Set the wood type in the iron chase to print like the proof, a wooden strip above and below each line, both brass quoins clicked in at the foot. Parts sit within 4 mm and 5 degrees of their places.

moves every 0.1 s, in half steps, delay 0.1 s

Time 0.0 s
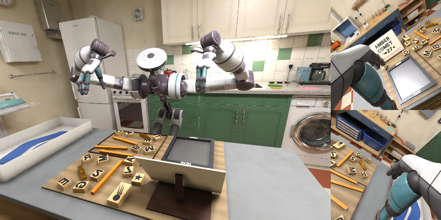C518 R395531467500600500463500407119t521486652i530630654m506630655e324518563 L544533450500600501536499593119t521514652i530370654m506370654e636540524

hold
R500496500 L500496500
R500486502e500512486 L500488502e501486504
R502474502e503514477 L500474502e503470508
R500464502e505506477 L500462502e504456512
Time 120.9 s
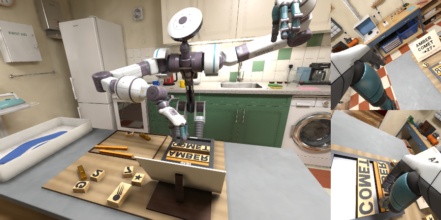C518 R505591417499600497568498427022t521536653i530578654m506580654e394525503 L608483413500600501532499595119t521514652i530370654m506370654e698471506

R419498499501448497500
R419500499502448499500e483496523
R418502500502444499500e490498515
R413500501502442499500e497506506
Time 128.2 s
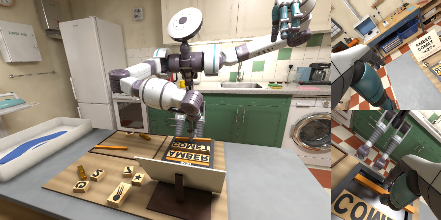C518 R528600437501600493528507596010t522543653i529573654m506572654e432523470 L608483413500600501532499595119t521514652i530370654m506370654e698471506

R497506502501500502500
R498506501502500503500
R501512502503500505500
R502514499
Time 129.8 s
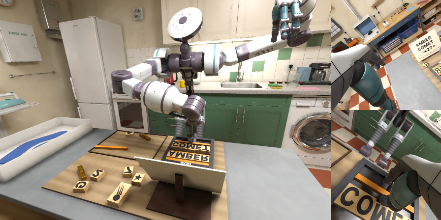C518 R526604434497600495528506596017t522539653i530576655m505576654e435524469 L608483413500600501532499595119t521514652i530370654m506370654e698471506

Rt500494500i500505500
Rm500505501
Rm500505501
R502498503495502503500t500501500m500505501
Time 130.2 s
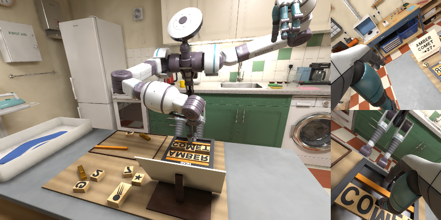C518 R526604434497600495528506596028t521532653i530582654m506579654e435524469 L608483413500600501532499595119t521514652i530370654m506370654e698471506

R502490508477506508500m500506501e483464503
R503486514458508515500e477442504
R505484518450506517500m500506501e480434502
R506490515455502514500m500506502e493446499
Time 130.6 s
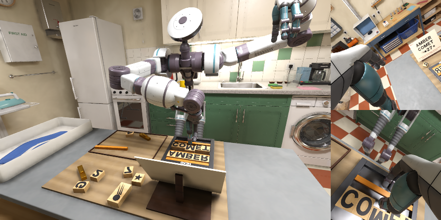C518 R526601435488595471531531590028t522533653i530582654m506580653e432514469 L608483413500600501532499595119t521514652i530370654m506370654e698471506

R501498497473500508500
R492502474m500508503
R484506447
R480504436m500501500
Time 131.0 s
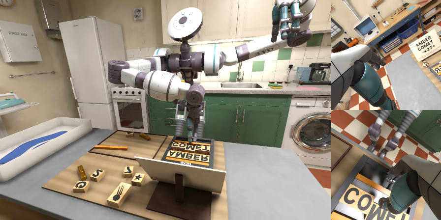C518 R526601432485590460530543585031t522533653i530583654m506586656e432511469 L609483413500600501532499595119t521514652i530370654m506370654e698471506

R483500450m500496499
R491500471e507496496
R498502488i500499500m500497499
R500504500m500498499
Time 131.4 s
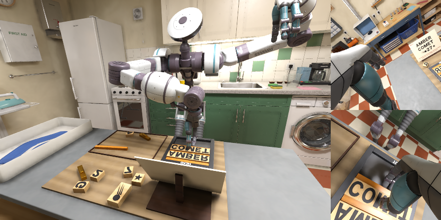C518 R523601423485591460530542586031t522533653i530584655m506585655e433511468 L608483413501600501532499595119t521514652i530370654m506370654e698471506

R503504514m500497499
R506504522i501498500
R504502516i500499500
Ri500501500
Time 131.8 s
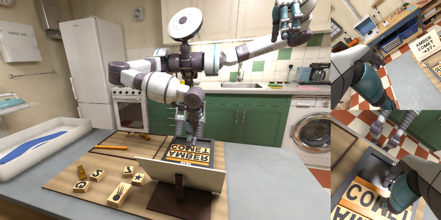C518 R524602426485590460530543585028t522533653i530582655m506582654e433511469 L608483412500600501532499595119t521514652i530370654m506370654e698471506

Ri500501500
Rm500501500
R500498500
R500494500
R500488500
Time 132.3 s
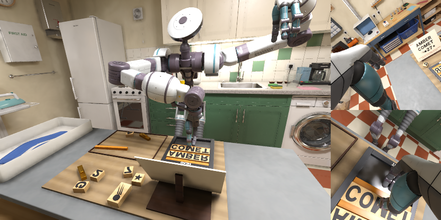C518 R524601426485590460529543585029t522533653i530582655m506583654e433511469 L608483413500600501532499595119t521514652i530370654m506370654e698471506

R500478500
R500470500500506500500t500501500i500498500m500498500
R493470499503522498500i500499500m499500500e491482505
R478476498508540498500t500505499i500496499m500499500e477486513
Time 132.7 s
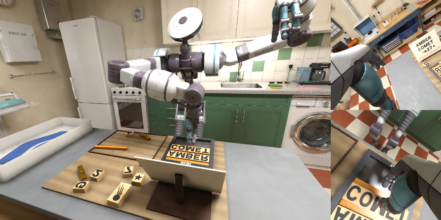C518 R524596426483590461532543584028t522534653i530581655m506582654e431509469 L608483413500600501532499595119t521514652i530370654m506370654e698471506

R453482499509558495500t500501500i500498500m500499500e451494527
R430486502508568493500i500499500m500499500e426502544
R407488502507574492500t500506499i500496499m500498499e408504561
R396488503508574489500t500500501i500501500m500499500e401502574
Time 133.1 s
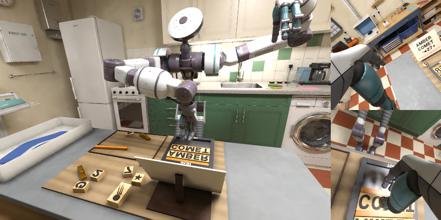C518 R515593427474593473561538569024t522536653i530579654m506581654e423508474 L609483412500600501532499595119t521514652i530370654m506370654e698471506

R392492503507574487500t500502500i500499500e398502585
R393494505505574488500t500497501i500502501m500501501e401502593
R393494505503574489500m500500501e405504600
R391494506500574488500t500499500m500499500e412502605
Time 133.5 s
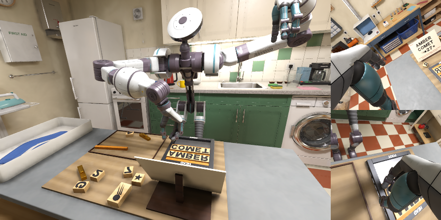C518 R493591428472596492591529528022t522537653i530579654m506580654e402508491 L608483413500600501532499595119t521514652i530370654m506370654e698471506

R389498507499574487500e416500612
R389498507498572488500e424498614
R389502507496572489500e435502612
R391500506494574490500e441498616
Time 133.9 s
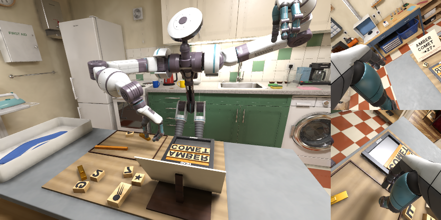C518 R470591430480598505595521477023t522536653i530579655m506580654e385508513 L608483413500600501532499595119t521514652i530370654m506370654e698471506

R390502509492574491500e448498616
R391502511491574489500e456498614
R391506511491574491500e466500606
R391506511489574492500e473502603
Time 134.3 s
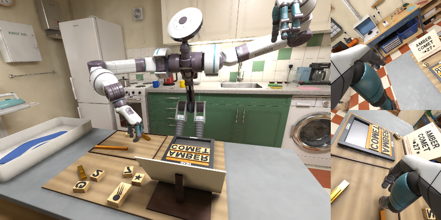C518 R445591432494599508566510425023t522536653i530579655m506580654e373508543 L608483413500600501532499595119t521514652i530370654m506370654e698471506

R393508510488572495500
R401512512486572496500
R421512510487574498500e491532569
R442514507488570500500
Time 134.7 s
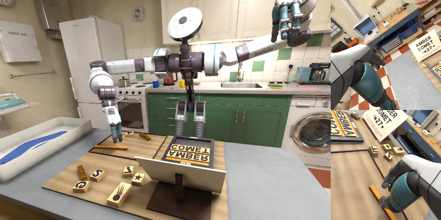C518 R426593434500600502526502403023t522536653i530579655m506580654e370509557 L608483413500600501532499595119t521514652i530370654m506370654e698471506

R464520504490554503500
R482520501493536504500
R495514498497518504500
R501504497499506503500
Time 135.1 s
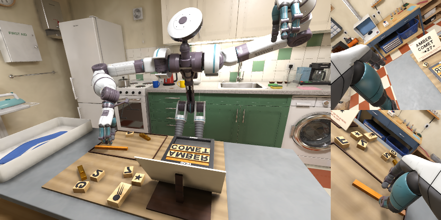C518 R417596435500600495484495401023t522536653i530579655m506580654e369515563 L608483413500600501532499595119t521514652i530370654m506370654e698471506

hold
hold
R500502500
hold
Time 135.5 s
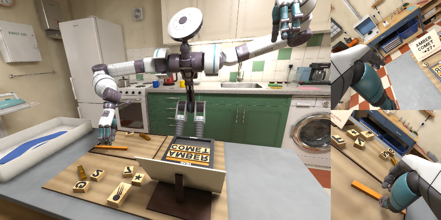C518 R417596435499600495483495402023t522536653i530579655m506580654e369515563 L608483413500600501532499595119t521514652i530370654m506370654e698471506

R500502500
hold
hold
R499510498497500499500
R499522498t500501500i500498500m500498500
